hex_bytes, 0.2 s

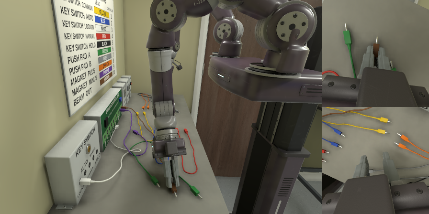R -2 251 983, -30 92 -24, -58 3 82, 31. L 49 397 421, 14 81 -57, -97 1 -23, 11. Base. Camera 419, 1 36 93, 100 -4 0

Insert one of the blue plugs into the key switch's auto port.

800800800800800800ABF7FC7FD803800800800AE7800800800
